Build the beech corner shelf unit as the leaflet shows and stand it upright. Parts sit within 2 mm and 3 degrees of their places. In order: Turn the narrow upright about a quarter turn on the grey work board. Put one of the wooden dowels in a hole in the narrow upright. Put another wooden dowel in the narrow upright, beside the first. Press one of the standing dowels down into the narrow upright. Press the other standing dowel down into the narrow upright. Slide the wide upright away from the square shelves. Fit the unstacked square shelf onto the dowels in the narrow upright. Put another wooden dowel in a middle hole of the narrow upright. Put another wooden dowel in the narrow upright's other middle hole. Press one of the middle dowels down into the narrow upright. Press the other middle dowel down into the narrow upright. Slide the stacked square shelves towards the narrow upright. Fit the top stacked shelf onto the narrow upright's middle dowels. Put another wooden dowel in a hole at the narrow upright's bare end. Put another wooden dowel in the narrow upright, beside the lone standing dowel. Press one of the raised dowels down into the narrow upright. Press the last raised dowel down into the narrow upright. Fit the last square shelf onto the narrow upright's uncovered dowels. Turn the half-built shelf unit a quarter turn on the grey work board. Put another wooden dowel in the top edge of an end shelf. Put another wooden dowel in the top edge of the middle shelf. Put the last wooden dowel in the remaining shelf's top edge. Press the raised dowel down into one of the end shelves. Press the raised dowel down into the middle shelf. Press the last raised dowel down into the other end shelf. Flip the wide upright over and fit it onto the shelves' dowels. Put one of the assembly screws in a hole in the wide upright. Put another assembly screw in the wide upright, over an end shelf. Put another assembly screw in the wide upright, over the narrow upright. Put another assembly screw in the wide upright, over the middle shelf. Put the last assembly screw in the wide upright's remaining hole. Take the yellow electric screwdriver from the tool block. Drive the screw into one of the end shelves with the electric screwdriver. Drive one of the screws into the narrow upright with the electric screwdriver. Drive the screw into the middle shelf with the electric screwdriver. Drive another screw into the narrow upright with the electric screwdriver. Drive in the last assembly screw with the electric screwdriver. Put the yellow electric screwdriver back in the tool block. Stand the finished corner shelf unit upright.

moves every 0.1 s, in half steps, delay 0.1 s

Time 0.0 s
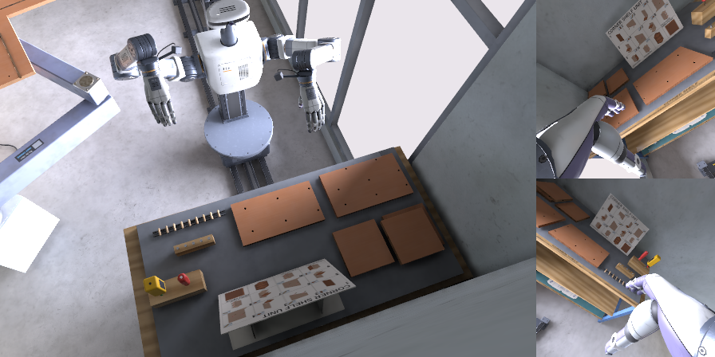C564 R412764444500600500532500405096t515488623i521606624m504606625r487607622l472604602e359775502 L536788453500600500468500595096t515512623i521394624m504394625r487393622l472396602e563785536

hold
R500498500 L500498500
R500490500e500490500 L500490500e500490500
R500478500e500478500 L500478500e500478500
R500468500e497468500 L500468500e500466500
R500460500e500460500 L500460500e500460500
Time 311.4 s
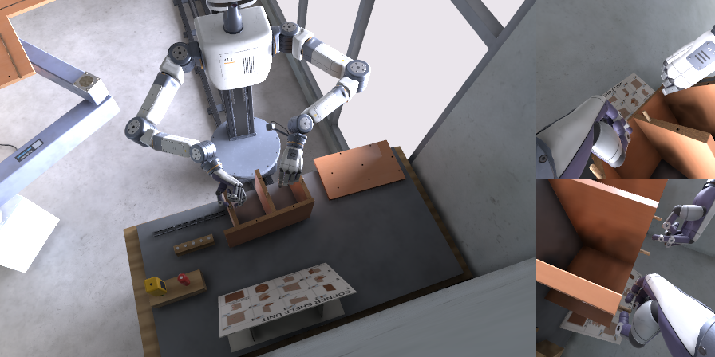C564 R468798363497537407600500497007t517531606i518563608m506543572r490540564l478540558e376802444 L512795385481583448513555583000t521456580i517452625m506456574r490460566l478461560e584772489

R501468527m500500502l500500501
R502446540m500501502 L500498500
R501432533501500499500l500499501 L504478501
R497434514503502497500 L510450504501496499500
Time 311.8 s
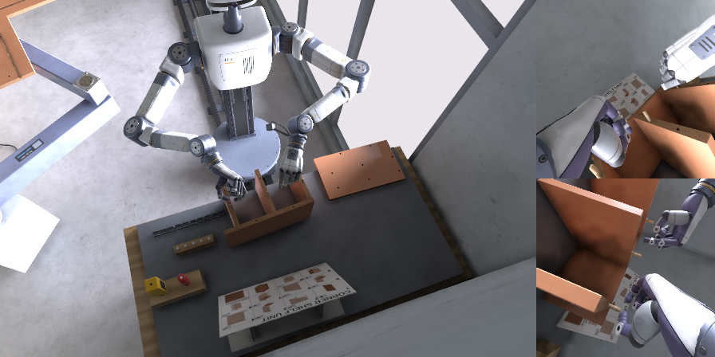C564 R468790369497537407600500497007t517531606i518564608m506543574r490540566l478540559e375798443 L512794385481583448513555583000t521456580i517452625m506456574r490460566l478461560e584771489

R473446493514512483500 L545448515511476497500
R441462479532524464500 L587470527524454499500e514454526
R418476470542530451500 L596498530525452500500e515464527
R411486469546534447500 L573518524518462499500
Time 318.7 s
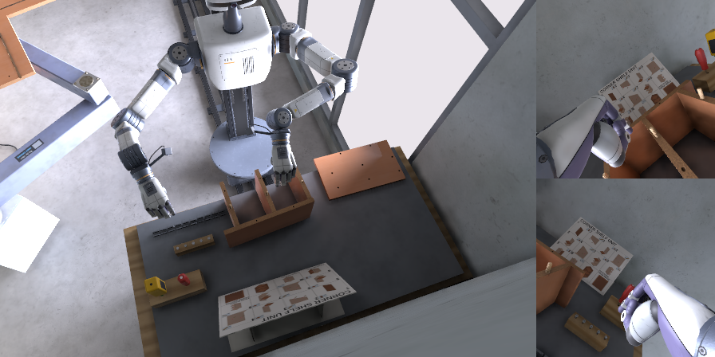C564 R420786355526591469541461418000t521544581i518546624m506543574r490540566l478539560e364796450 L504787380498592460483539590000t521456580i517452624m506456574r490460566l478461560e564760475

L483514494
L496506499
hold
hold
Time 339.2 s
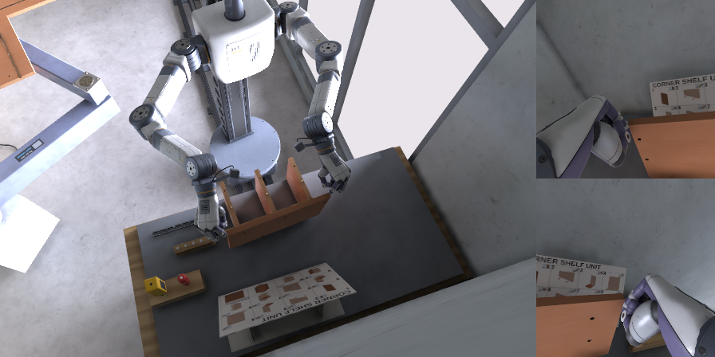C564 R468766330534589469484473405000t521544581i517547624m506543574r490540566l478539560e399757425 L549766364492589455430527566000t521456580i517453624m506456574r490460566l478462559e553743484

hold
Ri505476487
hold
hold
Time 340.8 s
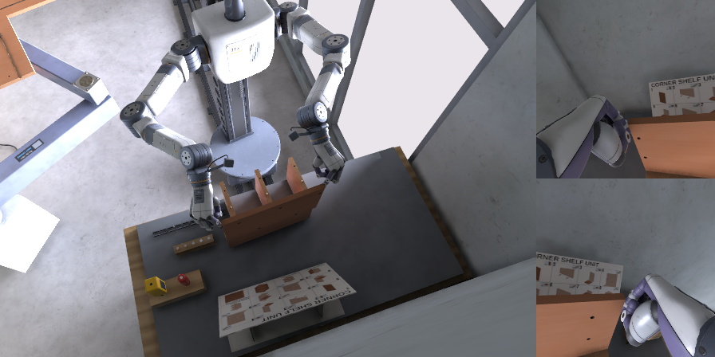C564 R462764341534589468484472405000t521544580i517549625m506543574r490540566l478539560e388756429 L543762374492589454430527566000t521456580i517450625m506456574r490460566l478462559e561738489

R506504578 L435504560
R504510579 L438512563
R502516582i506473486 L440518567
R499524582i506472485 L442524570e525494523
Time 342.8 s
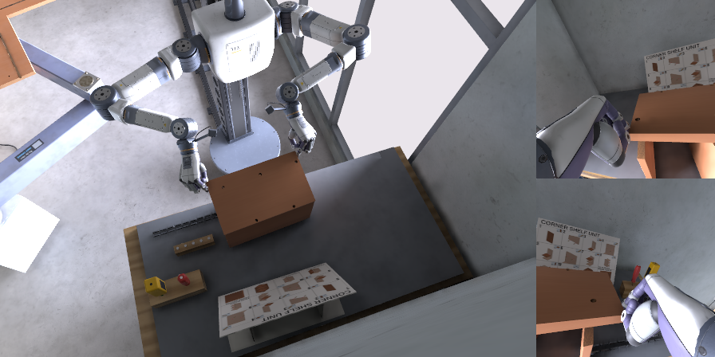C564 R446790378534589468484472405000t521544580i517548625m506543574r490540566l478539560e357764451 L528789412491589455430527566000t521456580i517453624m506456574r490460566l478462559e579742502

hold
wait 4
R521502513 L475496500
R521504513 L475500502
R521508516 L474506505
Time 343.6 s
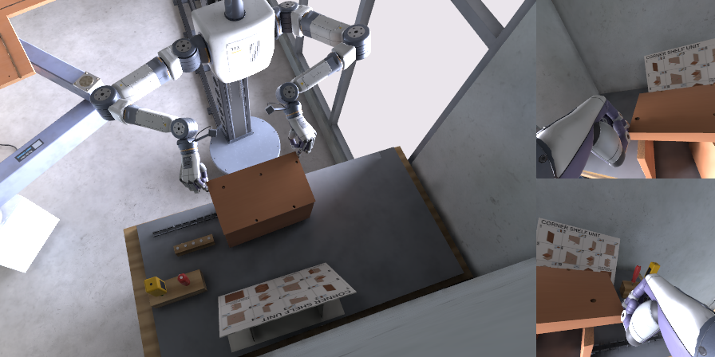C564 R446791379534589468485472405000t521544580i517548625m506543574r490540566l478539560e357765451 L527789413491589455430527566000t521456580i517451625m506456574r490460566l478462559e579742502

R521510516 L476508504i504518492
R522510514 L476506504
R522508514 L476502504
hold
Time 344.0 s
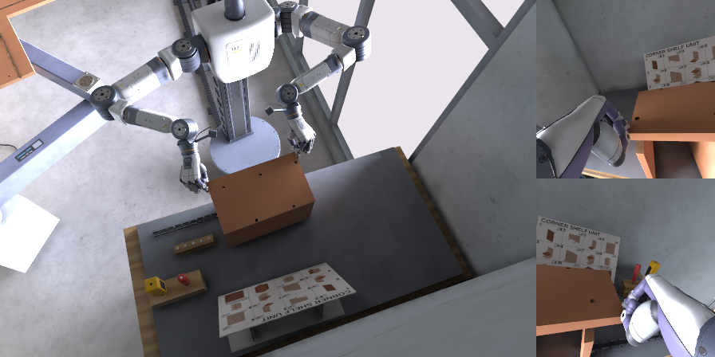C564 R446792379534589468484472405000t521544580i517548625m506543574r490540566l478539560e357765451 L527792414491589455430527566000t521456580i517452624m506456574r490460566l478462559e580744502

R522502514
Rt500501500
Li503517492
hold
L477494500
hold
R522500514 L477494500i503516492
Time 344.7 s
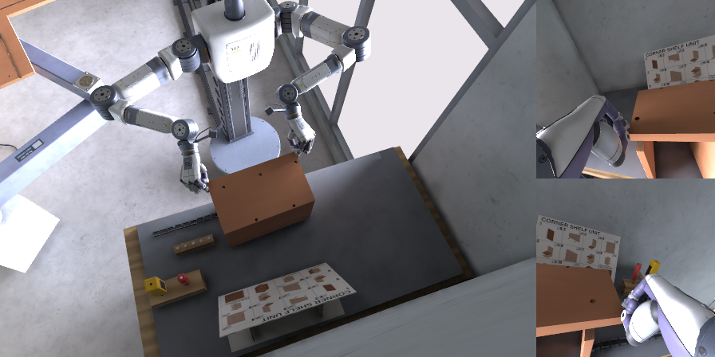C564 R446793379534589469484472405000t521544580i517548625m506543574r490540566l478539560e356765451 L527792414491589455430527566000t521456580i517453624m506456574r490460566l478462559e580744502

R522500514
R522500514 L476494501
Li503517492
Ri505474485 Li504518491
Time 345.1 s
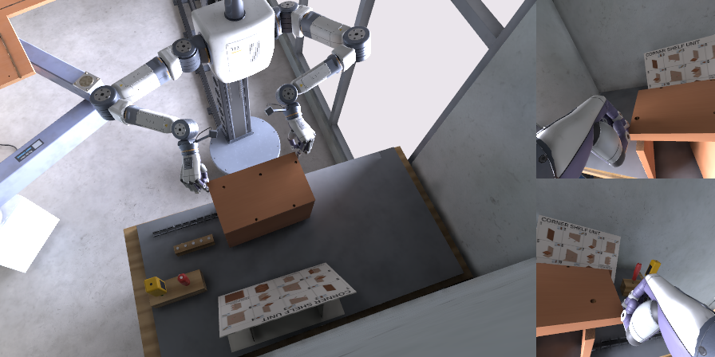C564 R446793380534589469485472405000t521544580i517548625m506543574r490540566l478539560e356765451 L527793414491589455430527566000t521456580i517452625m506456574r490460566l478462559e580744502

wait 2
Li503517492
hold
Li503517492
Rt499500499
R524502513 L477496500i504519491
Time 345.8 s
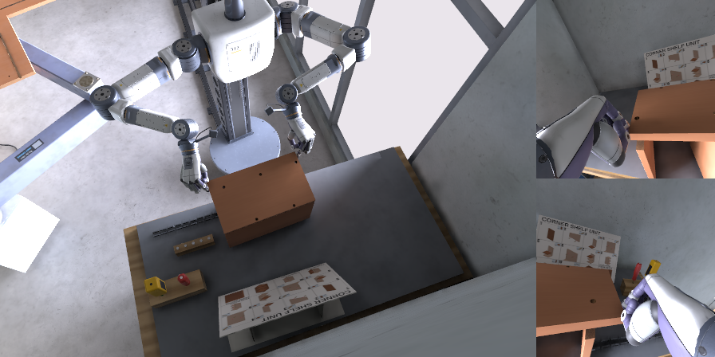C564 R446793380534589469485472405000t521544580i517547624m506543574r490540566l478539560e356765451 L527793414491589455430527566000t521456580i517451625m506456574r490460566l478462559e580744502

R524506513i505475486 L477500500
R522508514 L476504498
R521510513i505475486 L476504498
R522512512t501501500 L476506498
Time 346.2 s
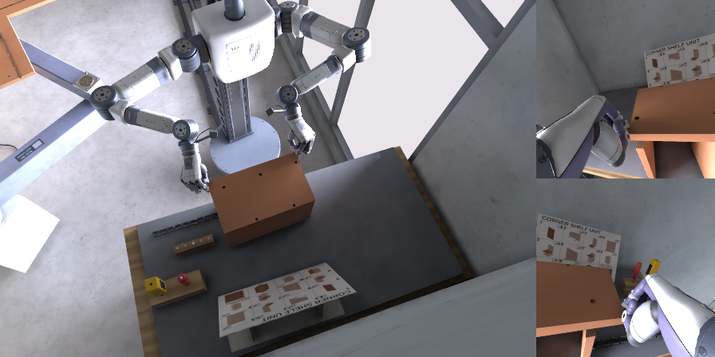C564 R446795380534589469485472405000t520544580i517547624m506543574r490540566l478539560e356765451 L527794414491589455430527566000t521456580i517452625m506456574r490460566l478462559e580745502

R522512512 L476506498
R522512512 L476506498
R522510512 L476506498
R524508513t500499500i505476487 L476504498
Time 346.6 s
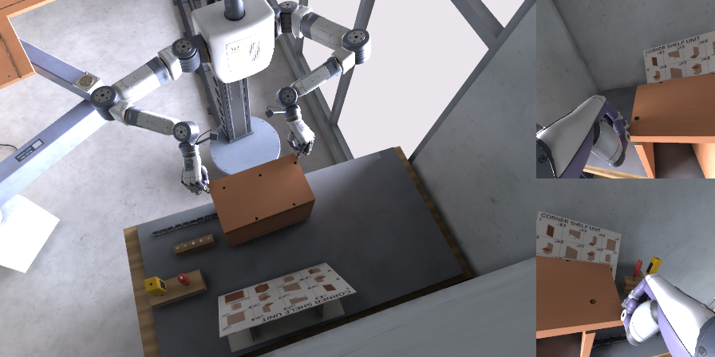C564 R446798380534589468485472405000t521545580i517547624m506543574r490540566l478539560e356766451 L527797415491589455430527566000t521456580i517453624m506456574r490460566l478462559e580747501

hold
Li503517492
Ri505476487
Ri505477487
hold
Ri504477488
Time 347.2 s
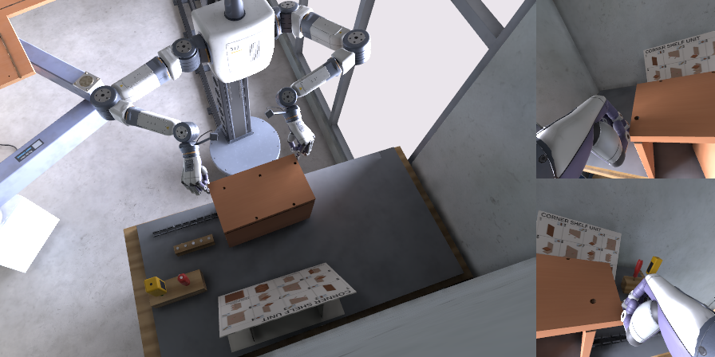C564 R446798380534589468485472405000t521544580i517547624m506543574r490540566l478539560e356766451 L527797415491589455430527566000t521456580i517453624m506456574r490460566l478462559e580747501

Li503516493
hold
Ri504478489
Li503515493
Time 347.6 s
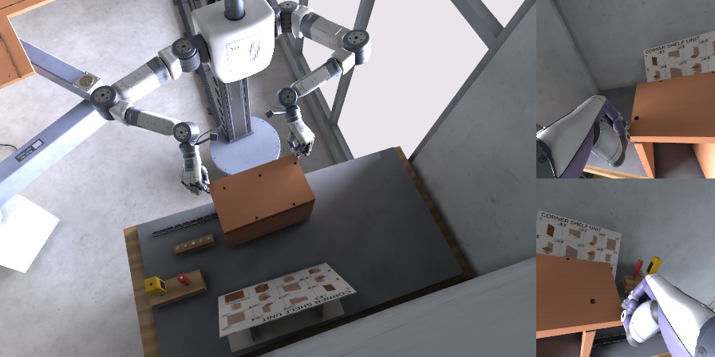C564 R446798380534589468485472405000t521544580i517547624m506543574r490540566l478539560e356766451 L527797415491589455430527566000t521456580i517453624m506456574r490460566l478462559e580747501

Li503516493
Ri504478488 Li503515493
R520500506 L486496494i503515493
R511500497i504479489 L500496489i503514494e500494503
R504488490i504480489 L513484487
R500468489i503483490 L519464488i502511494
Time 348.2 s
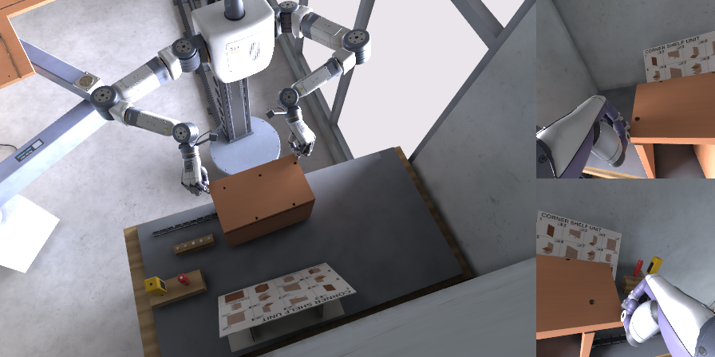C564 R445798379535588469485472405000t521544580i518542622m506543574r490540566l478539560e356766452 L529797414490589455431527567000t521456580i518458622m506456574r490460566l478462559e581747503

R514454486497488503500i503484490 L516452479497510494500i501507496
R541452482490474510500i502489493 L506454466496524484500i501505498
R565468476481460518500i500501501 L497470448496540476500i499496502e494482500
R583484467477448522500i498509505 L490488432496552470500i499493504e490490493
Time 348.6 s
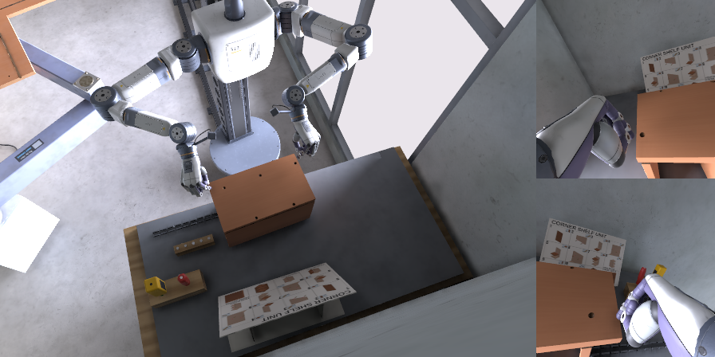C564 R451790375535589470499468405000t521543581i520532617m506543574r490540566l478539560e360766448 L531789408491589455442532574000t521456580i519463620m506456574r490460566l478462559e581743504

R590498463477444525500i498509505 L487500423495556466500i499494503e487498487
R591502462477442525500i499507504 L487504423493558467500e482500481
R574508473480454519500i499504502 L491510442495546474500i499496501
R540520486490476510500i499503501 L496522470497526486500
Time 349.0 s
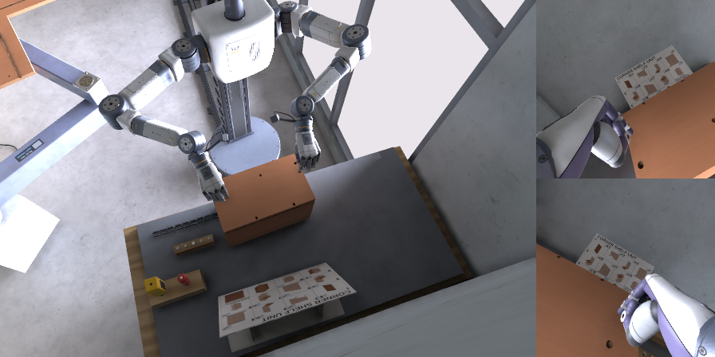C564 R469789368532589468541457420000t521543580i518544623m506543574r490540566l478539560e370766439 L529789392494589456483543589000t521456580i518455624m506456574r490460566l478462559e578742501

R511532497497492503500 L496532493
R499534499i499503501e500504500 L497534500499502499500
R499534499 L499532499
R499542496i500502501 L501538496
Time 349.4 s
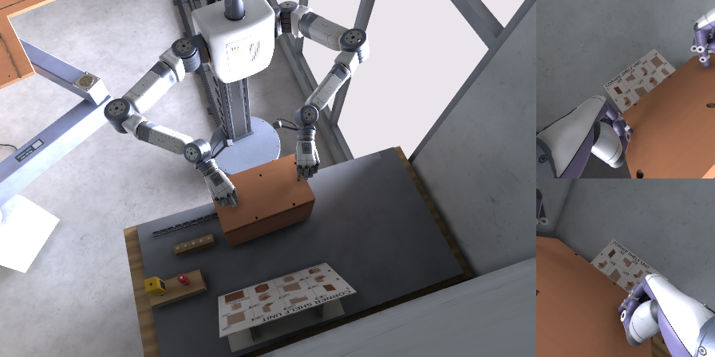C564 R472794367532589467547455424000t521544580i517546624m506543574r490540566l478539560e370767438 L528794391495589455491544589000t521456580i518454624m506456574r490460566l478462559e578746499

R502552490i500502501 L504548490
R504562485 L504558487i500499500e499526493
R505564482 L504560485
R505564482i500499500 Li500499500
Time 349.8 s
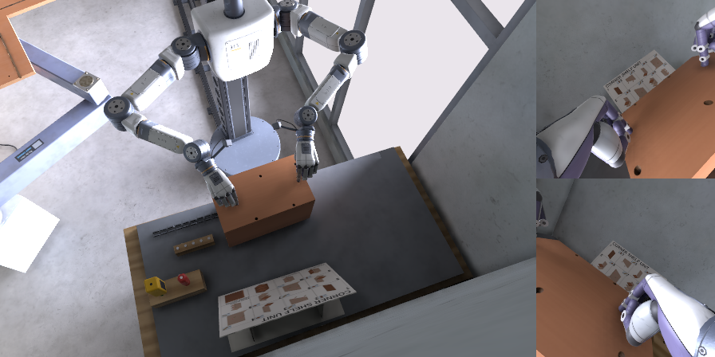C564 R472795368533587465547452426000t521544580i517550625m506543574r490540566l478539560e370768438 L528796391495588452492547588000t521456580i517452625m506456574r490460566l478462559e578749499

R506554480 L505548482
R505534482i500496499 L504530485
R504518485 L503514486
R502506490 L502502490
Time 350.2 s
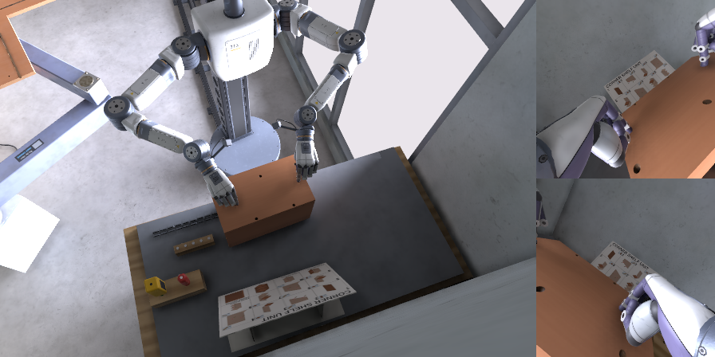C564 R472795368533588466547453425000t521544580i517549625m506543574r490540566l478539560e370768438 L528795391494588453491546588000t521456580i517452624m506456574r490460566l478462559e578748499

R500492494i500498499 L501486496i500499500
R500474497i500499500 L500468500i500499500e497470506
R500466500i500499500 L500462500e494466506
Ri500501501
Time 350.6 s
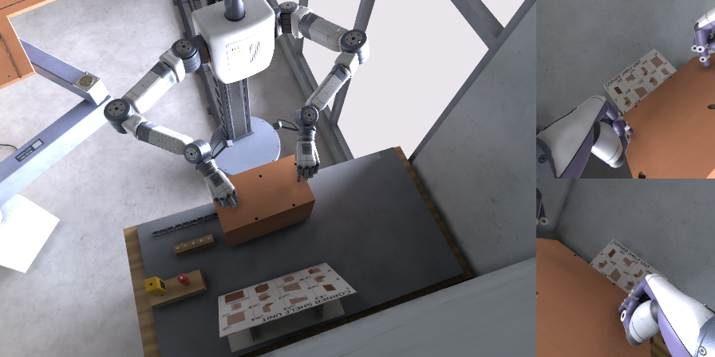C564 R472792367532589468547456424000t521544580i517546624m506543574r490540566l478539560e371766438 L529791390494589455491544589000t521456580i518454624m506456574r490460566l478462559e578743500

R499494501 Li500499500
hold
hold
Ri500501500 Li500499500
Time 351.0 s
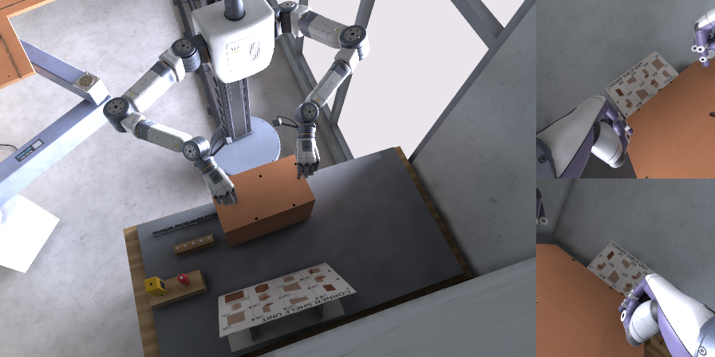C564 R472790367532589468547456424000t521544580i518547624m506543574r490540566l478539560e371766438 L529790390494589455491544589000t521456580i518455624m506456574r490460566l477462559e577742500

hold
R497498503
R493498501
R490498501
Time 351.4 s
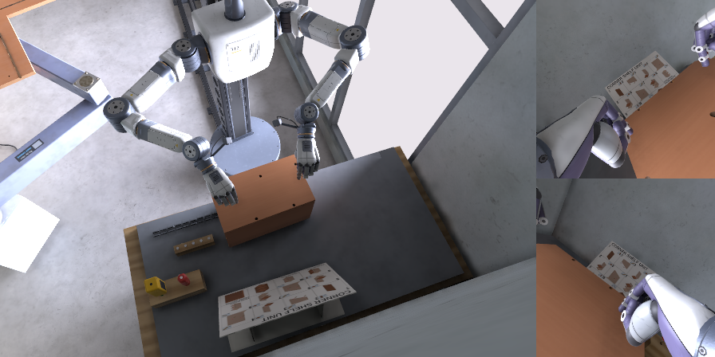C564 R472790368532589468547456424000t521544580i518548624m506543574r490540566l478539560e370766438 L529790390494589455491544589000t521456580i518455624m506456574r490460566l478462559e577742500

L500500500
hold
hold
R500500500
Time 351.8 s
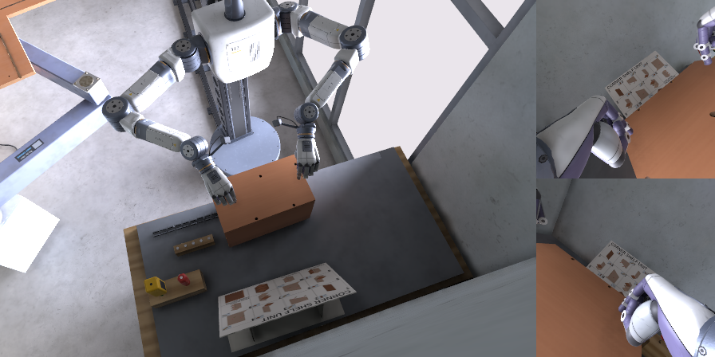C564 R470790368532589468547456424000t521544580i518548624m506543574r490540566l478539560e369765439 L528790390494589455491544589000t521456580i518455624m506456574r490460566l478462559e577742500

hold
Rt500501504i499505502
Rt499496522i498521504
Rt496476541i497541503
Rt495452539i499548498l501500500
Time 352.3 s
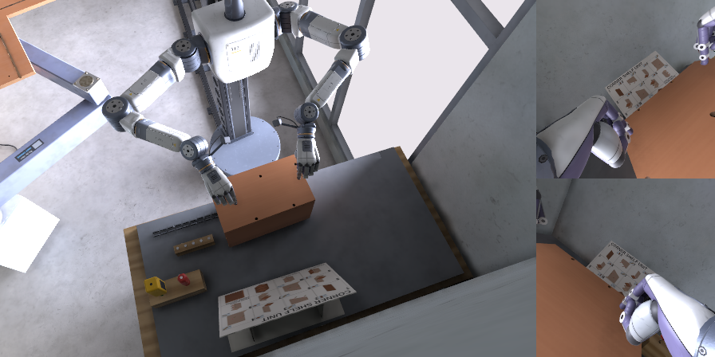C564 R470790368532589468547456424000t520540602i516565628m506543574r490540566l478539560e369765439 L529790390494589455491544589000t521456580i518455624m506456574r490460566l478462559e577742500

Rt495448522i499540496
Rt498466504i500523495
Rt499480497
Rt499482495
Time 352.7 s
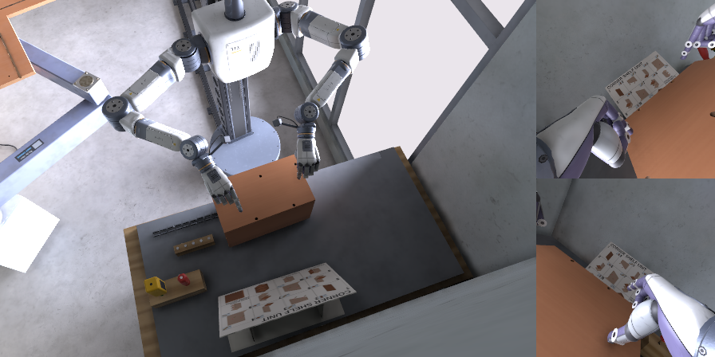C564 R471789368532589468547456424060t516499626i515605624m506543574r490540566l478539560e369765439 L529790391494589455491544589000t521456580i518455624m506456574r490460566l478462559e577742500

Rt499482495
Rt499482494
R493506498501498501500t499505500i500491502 L504500499499504501500
R479488495504492507500t500512498i500488502 L518496502499516501500
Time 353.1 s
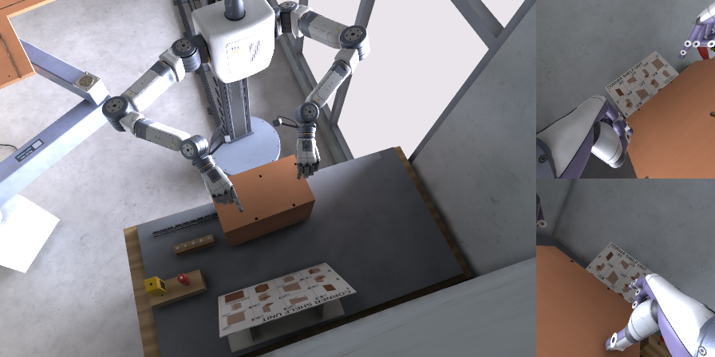C564 R470788368531590469548456424068t516491623i515604624m506543574r490540566l478539560e369765439 L529790391494589455492544589000t521456580i518455624m506456574r490460566l478462559e578742501

R465476490507486513500t499515496i500488501 L532492505496526501500
R455476485511482517500t500513491i500489494 L540492506496530501500
R451490484512478519500t501513484i500489489e499478504 L538500508496530501500
R448496481514476520500t501513487i501487483 L534502506496530501500
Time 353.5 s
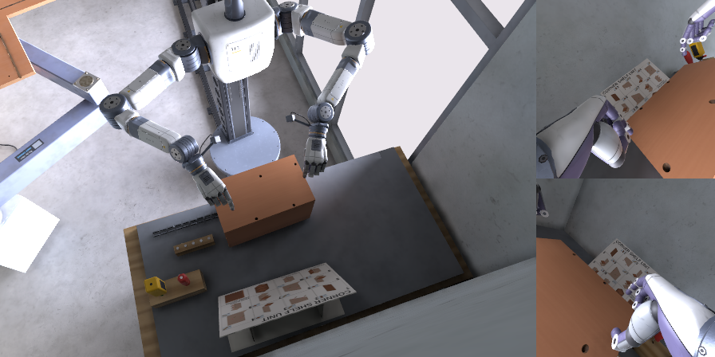C564 R462785365524595479561468428039t516510615i515586620m506543574r490540566l478539560e368761440 L536789392484588455509547588000t521456580i518455624m506456574r490460566l478462559e583740507

R445500478512476521500t501512491i501489487 L531504503496530501500
R448504478514478520500t501510497i502490493 L537496501494528503500e432400490
R448504478514478520500t501512499i501490498 L541490502493526501500i499497501
R452504479512476521500t501507500i501493500 L538500508497528503500e480488491
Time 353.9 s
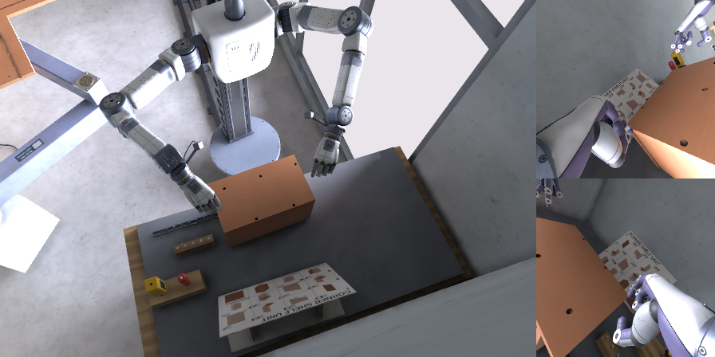C564 R450786361513599491576485437018t517524607i517572608m506543574r490540566l478539560e371759438 L542788393474586456526551582000t521456580i518455624m506456574r490460566l478462559e573724506

R456510478511476520500t500498499i500498499m500500499r500500499 L541504508497532503500i499498501e506522492
R468550473511480517500t500501500i500495500m500500501r500500501 L555510508494544503500e521554485
R479592464510486513500t500499500i501495500m500500501r500500501 L562520507493550504500i500499500e526584475
R491622462t500502500m500500501r500500501 L548542506496536501500i500499500e527588479
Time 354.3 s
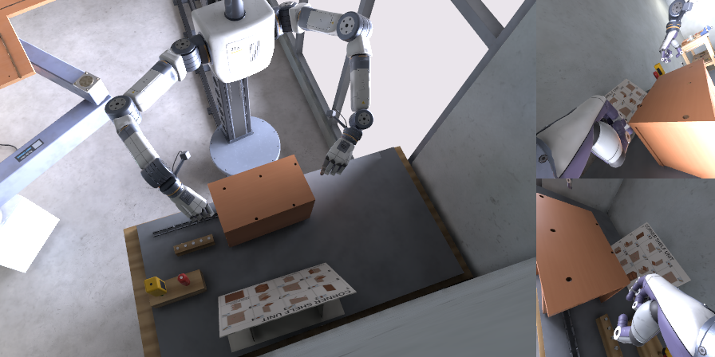C564 R442795356501600500585499448012t517527607i517566608m506543574r490540566l478539560e377761434 L553789395461583461548554569000t521456580i517453624m506456574r490460566l478462559e576734503

R503626463t500503500 L521554505499518501500e524574490
R508626468499500501500t500502499i500498499m500500499r500500499 L503536503i500501500e514542497
R508620470t500504498i500495498m500500497r500500497l501501498 Le506516500
R507600476t500499500i500499500m500501500r500500499l501500500 Li500501500
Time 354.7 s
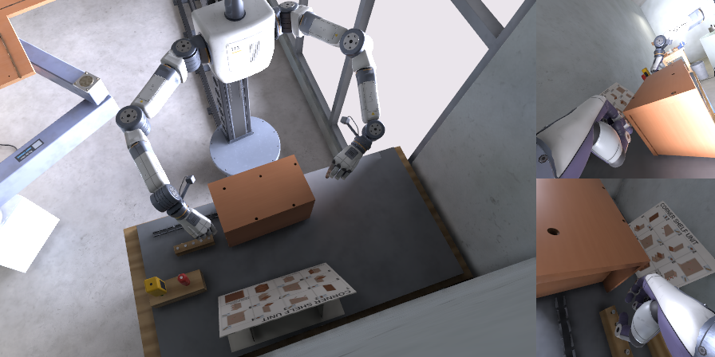C564 R444821349500600500586500449008t517530606i518563607m506543573r490540566l478539559e384769430 L555797395457583464553555565000t521456580i517453624m506456574r490460566l477462559e579744501

R506578480t500502499i500497499m500500499r500500499l501500499 Li500499500
R504542490t500500501i499502501m500500502r500500501l500500501
R501514496r500500501
hold
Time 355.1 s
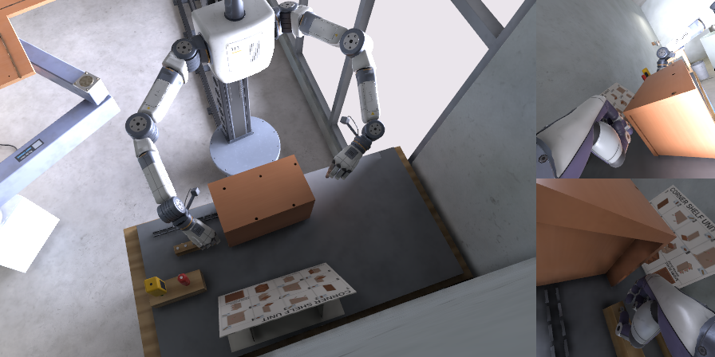C564 R444832346500600500586500449007t517531606i518563607m506543574r490540565l479539559e388774429 L555797395457583464553555565000t521456580i518454624m506456574r490460566l478462559e579744501

Ri500501500 Li500498501
hold
hold
R500512500
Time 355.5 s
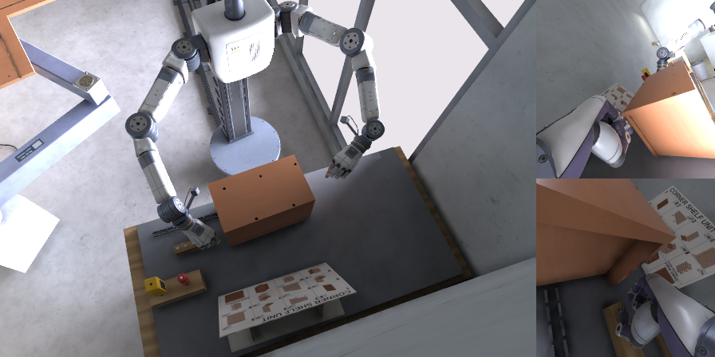C564 R444832346500600500586500449008t517531606i518564608m506543574r490540566l479539559e388774429 L555797395457583464553555565000t521456580i518452625m506456574r490460566l477462559e579744501

R499522501
R499524501
R499518499
hold
